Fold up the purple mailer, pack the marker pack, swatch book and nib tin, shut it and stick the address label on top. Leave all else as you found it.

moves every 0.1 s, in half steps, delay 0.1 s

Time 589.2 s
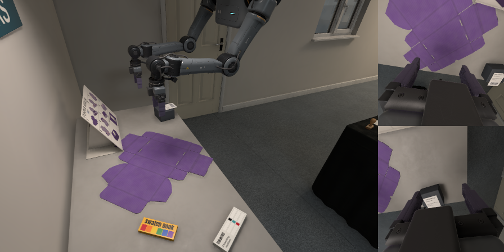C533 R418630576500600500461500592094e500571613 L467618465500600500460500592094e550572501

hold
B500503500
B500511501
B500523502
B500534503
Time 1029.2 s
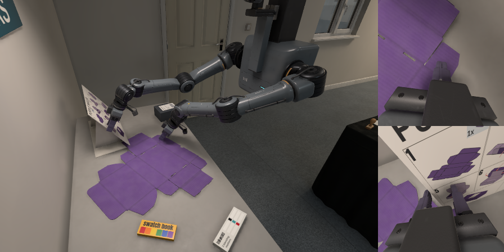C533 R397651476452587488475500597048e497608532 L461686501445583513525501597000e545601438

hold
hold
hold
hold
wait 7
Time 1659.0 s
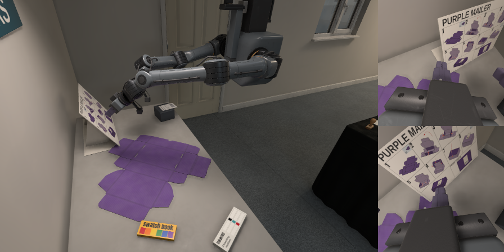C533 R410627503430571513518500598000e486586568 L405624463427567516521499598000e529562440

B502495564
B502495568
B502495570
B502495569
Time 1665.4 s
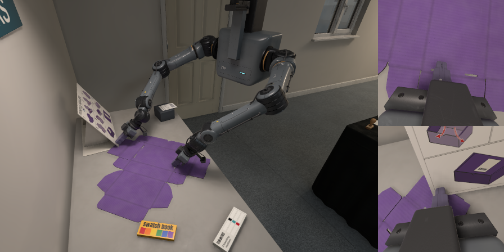C533 R399684486432567470460500591000e458603577 L484687446445581520534500594000e583584429

hold
R494504501 L513510500
R493506499 L516510505500498496500
L519510510500496496500
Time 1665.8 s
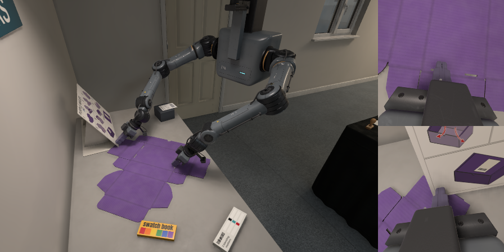C533 R399684485432567470459500591000e458603577 L484686446445581520534501594000e583584428

L520512517500494496500
L522512520
L523512522500496496500
L524512524500494496500
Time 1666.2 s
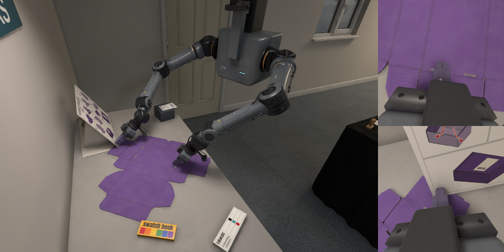C533 R398684485432566469459500591000e458603576 L485686448444581518531501595000e584584428

L525512525502494495500
L523512526502494495500
L523514526500494496500
L524514528500494496500
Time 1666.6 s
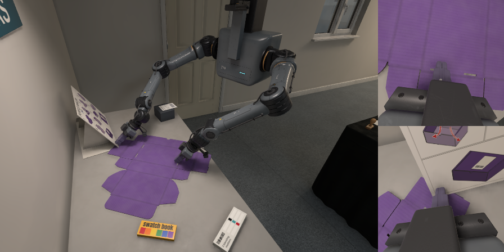C533 R399684485432566469459500591000e458603576 L487686452443581515526501597000e586585427

L526514527500494496500e500500500
L524514528502494495500
L525514530502494495500
L526514532502492495500
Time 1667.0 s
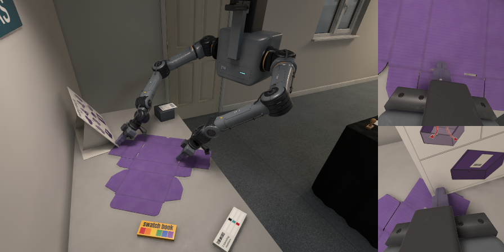C533 R399684485432567469459500591000e458603576 L489686456442581512522501598000e586585427

L526514532502494495500
L525514534502494495500
L524514537502494495500
L523514535502496495500
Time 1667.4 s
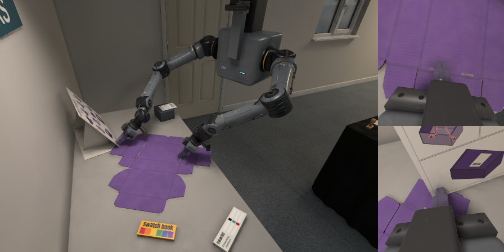C533 R399684485432567470459500591000e458603577 L491686462441580508515501599000e587586427

L524516541503496494500
L524516541505496493500
L523516544505498493500
L522516545505498493500e489504506
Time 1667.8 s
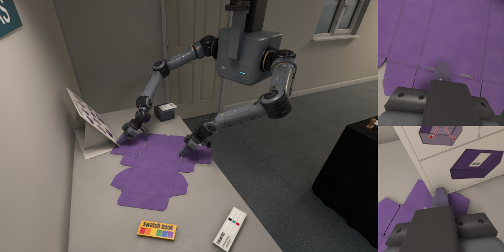C533 R400684486432567470460499592000e458603578 L492686465440580503509503600000e587588428

L523516547505498493500
L516516535505498493500
L513514525504498495500
L513514511502496495500
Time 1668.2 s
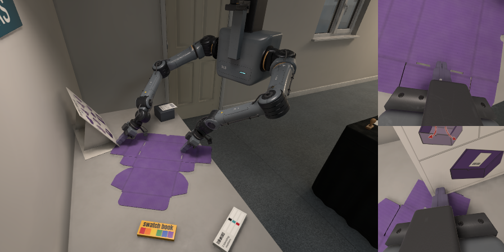C533 R400684486432567470460500591000e458603577 L494686473441581503506501600000e585588429

L511514508500496496500
hold
L509514509
hold
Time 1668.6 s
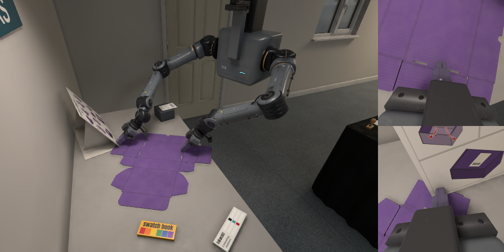C533 R400684486432567470460500591000e458603577 L495686474441581501503501600000e584589429

hold
L505502504
L502486499
L499464489e504472491
L499446478500498500500e512458485
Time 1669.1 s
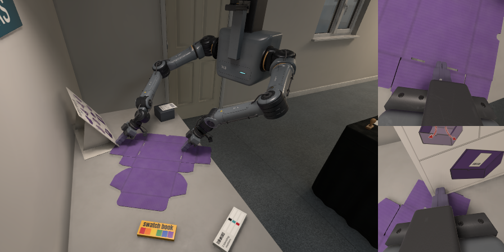C533 R399684486432566470460500592000e458603577 L495686475442582502504500600000e584589429

L503450451501492502500
L503460424499488503500
L502462406497486504500
L503462403500486504500e549474481
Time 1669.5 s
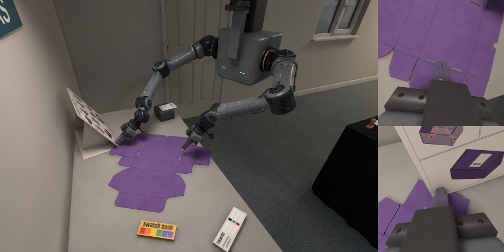C533 R398684485431566470460500592000e458603576 L495675467441581500500500600000e590581425

L502462402500484504500e543472484
L503462403498484505500e541476487
L503460403498484505500e538480491
L505462402498484505500e538482491
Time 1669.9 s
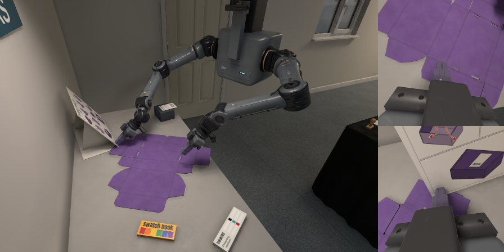C533 R398684485431566470460500592000e458603576 L496666442439579491487501599000e600575421

L502460402498484505500e534480491
L503460403498484505500e528482494
L503460403498486505500e525484496
L505462402500486504500e520486496
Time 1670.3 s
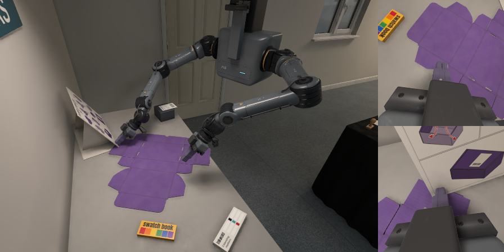C533 R398684485431566470460500592000e458603576 L496657420437576483475501597000e608571420

L504460401498484505500e514484497
L506462404498484505500
L504462405498484505500
L504464410499486503500
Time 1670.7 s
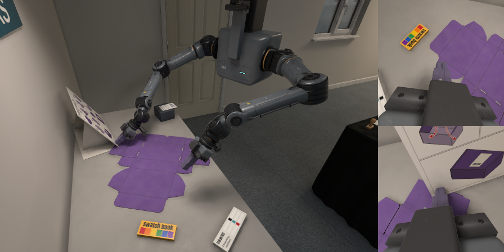C533 R398684485431566470460500592000e458603576 L497648399437573475464501593000e611568419

L504466421499488503500
L502472436497488504500
L503482453499492503500
L501488468499494503500
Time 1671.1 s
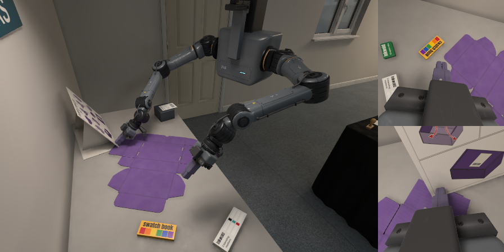C533 R398684485431566470460500592000e458603576 L498640381438571468455500589000e611567419

L502494483
hold
L500500500
hold
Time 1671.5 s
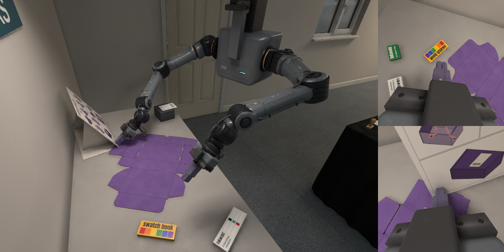C533 R398684485431566470460500592000e458603576 L498639376438570466453500588000e611567419

hold
Re497500499 L500504500e496498500
R499502503 L500512500e498504501
Re496508505 L500518500e498516501
Re494512506 L500522500e500522500
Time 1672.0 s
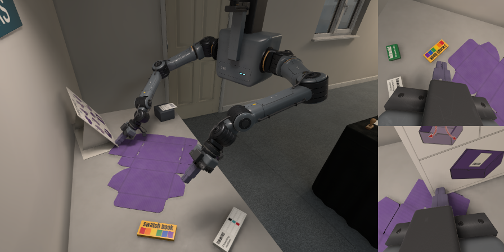C533 R398684486431566470460500592000e457603577 L498641376438570466453500588000e611567419

Re493518508 L500528500e500528500
Re494522510 L501532502e500534500
Re493522508 L500536500e500536500
Re493524508 L500540500e500540500
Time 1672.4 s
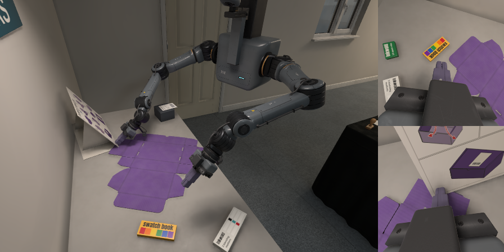C533 R398684486432567470460500592000e456607579 L498647376438571466453500588000e611573419

Re493524508 L500538500e500540500
Re493524508 L500538500e500538500
Re495526507 L500538500e500538500
R499500498e496524505 L500534500e500536500
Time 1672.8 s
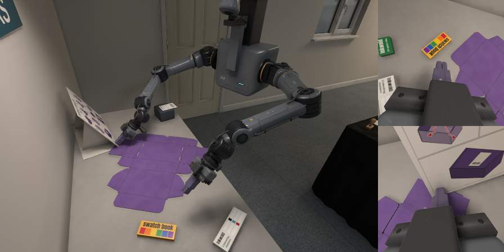C533 R398684486432567470460500592000e455612581 L498656376438570466453500588000e611582420

Re495520503 L500530500e500532500
R499500498e496516502 L500526500e500526500
Re499514503 L500520500e498520501
R499502498e498508501 L499514498e498514501
